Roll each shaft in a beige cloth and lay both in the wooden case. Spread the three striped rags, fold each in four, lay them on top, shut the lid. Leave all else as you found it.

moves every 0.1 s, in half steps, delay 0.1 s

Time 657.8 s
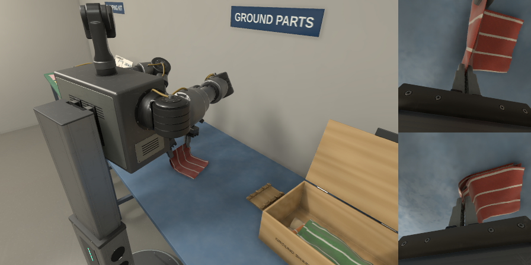C529 R481681534487599494578507438004e521580493 L462681510522596515579492439004e451579550

R471534517504500503500 L473534517502500502500
R473530515504500503500 L473530515502502502500
R479524513504500503500 L477524512502502502500
R482518509 L482518509502500502500
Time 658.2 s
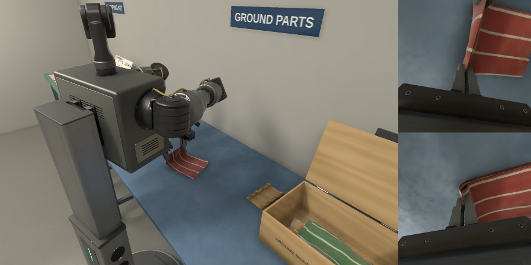C529 R475688537485599496578509438004e515586495 L457687513521596516578493438004e447586553

R486516510502500502500 L484516507502500502500
R484516507501500504500 L484516509502500502500e484524509
R484516509 L484516509502500502500e477532512
R484516509504500503500 L484516509502500502500e477530514
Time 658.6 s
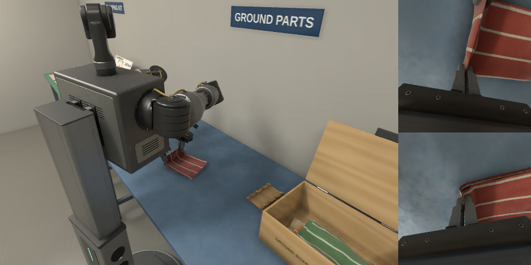C529 R472691539483599496578511438004e512590496 L454691515519597517579495438004e444590555

R484514511504500503500 L484514509e482520507
R484514507 L484514507502500502500e487518506
R491508505 L491508505e493508505
R496504501 Le498504500
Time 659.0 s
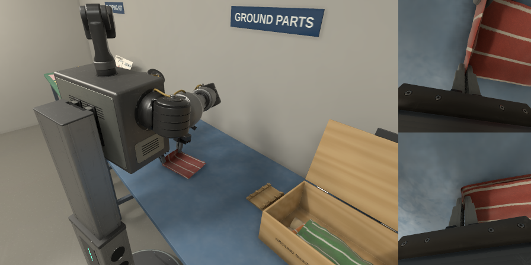C529 R469694541482598498578513439004e509593496 L451694517518597518579497438004e440595558

hold
hold
hold
L500502500500500500512
hold
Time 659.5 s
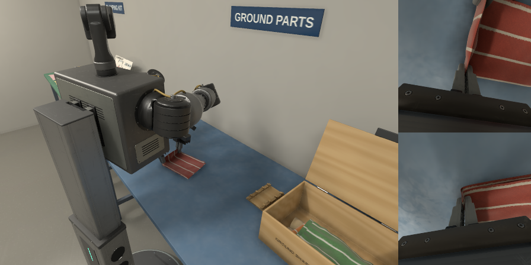C529 R469694541482598498578513439004e508593497 L451694517518597518579497438004e440595558

hold
hold
L500498500500500500510
hold
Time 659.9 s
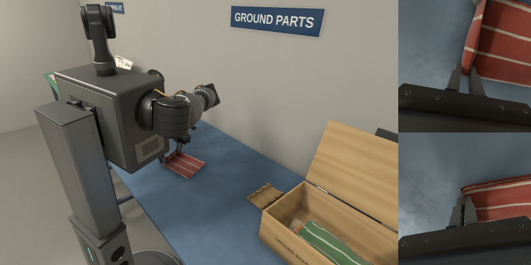C529 R469694541482598498578513439004e508593497 L451694517518597518579497438016e440595558

hold
hold
L498496500
L496484497
L495470493500500500503
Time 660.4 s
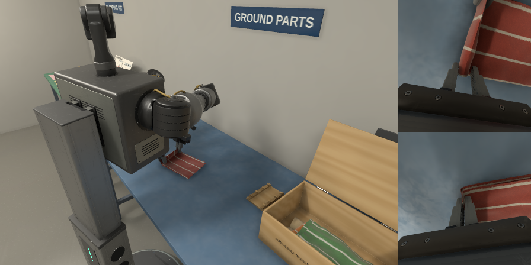C529 R469694541482598498578513439004e508593497 L450693517518597518579497438026e440595558

L494458491
L489452494
L484452501500500502500
L473458514497500504500
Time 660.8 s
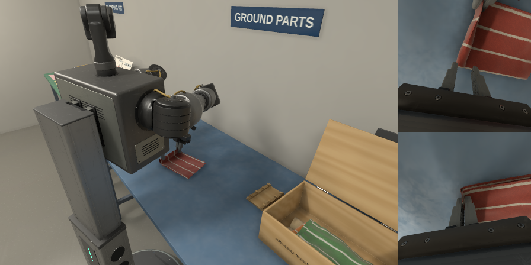C529 R469694541482598498578513439004e508593497 L448685516518597518579497438029e443589556

L462464532495500505500
L448468552494500509500
L440470564492500511500
L432470573490500512500
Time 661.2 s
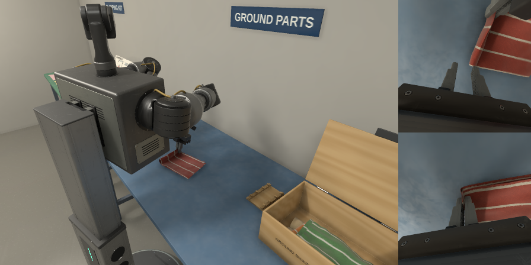C529 R469694541482598498578513439004e508593497 L440678523514598515579499438029e436581564

L432470575490500512500e342454575
L434470576490500510500
L439468581492500509500
L442470583493500507500
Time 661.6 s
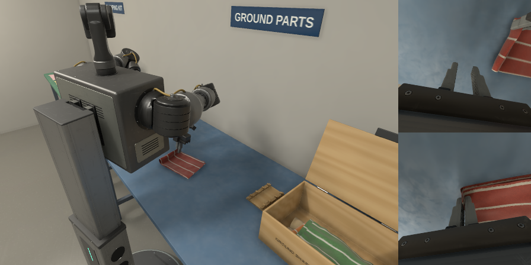C529 R469694541482598498578513439004e508593497 L427672538506599508579500438029e406573579

L448472584493500505500e345478513
L448472588495500505500e351488502
L446472586495500505500e374484492
L451474579495500505500e401484486
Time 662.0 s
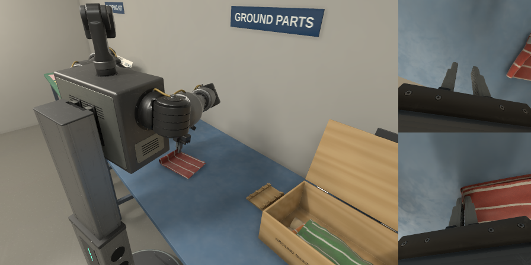C529 R469694541482598498578513439004e508593497 L416666555503600504579500438029e374568583

L459476570495500503500e424484484
L467480559497500504500
L474484544497500504500
L481490529
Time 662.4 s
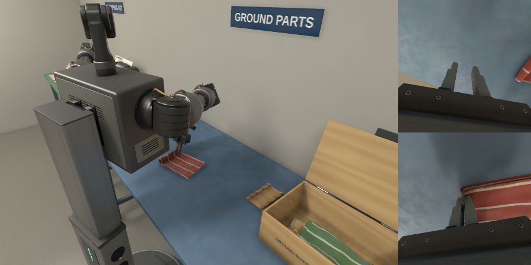C529 R469694541482598498578513439004e508593497 L408662569500600501579500438029e357564580

L491494515
hold
hold
hold
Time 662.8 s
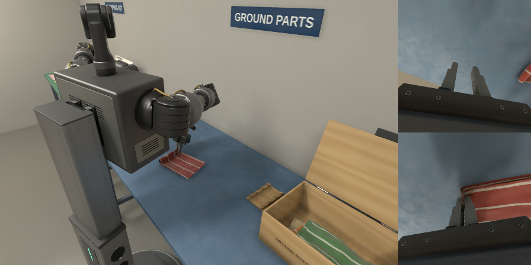C529 R469694541482598498578513439004e508593497 L407661572499600500579500438029e354564579

R500500500502500500514
hold
hold
R500500500500500502500
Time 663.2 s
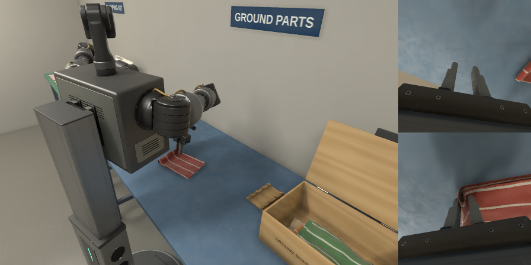C529 R469694541482598499578513439018e509593496 L407661572499600500579501438029e354564579

hold
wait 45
R500498500500500500516
hold
hold
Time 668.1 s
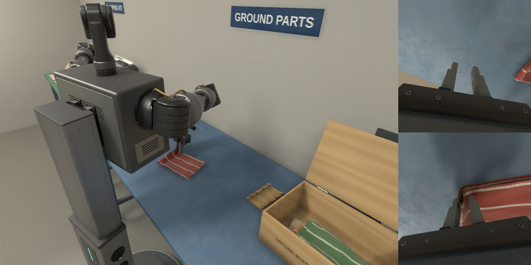C529 R469694541482598498578514439018e509593496 L407661571499600500579501438029e354564579

R500500498
hold
R495500493500500498500
R490500488503500496500
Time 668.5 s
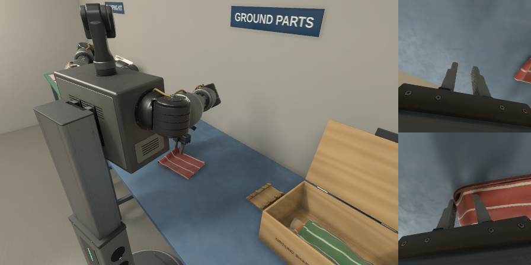C529 R469694541482598498578514439034e509593496 L407661571499600500579501438029e354564579

R485500483505502497500
R487500481505502497500
R485502479505500497500e504494503
R487502481505500495500e502494500
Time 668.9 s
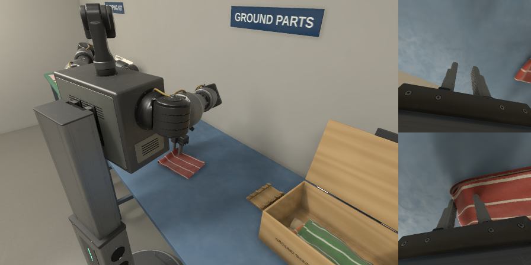C529 R467694538484599501578513438034e510593496 L407661571499600500579501438029e354564579

R485500481e502500500
R485500481503502494500e503508496
R487502481503502494500e503510496
R485500481505500495500e503516494
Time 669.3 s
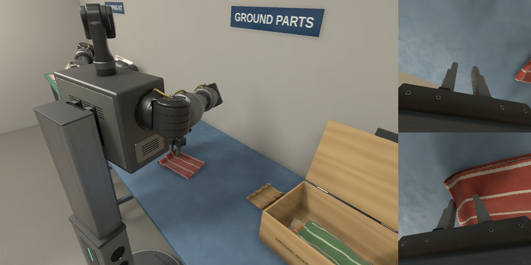C529 R464694534487599504578513438034e511593496 L407661571499600500579501438029e354564579

R487500481505500497500e503512496
R485500481505500497500
R490502486
hold
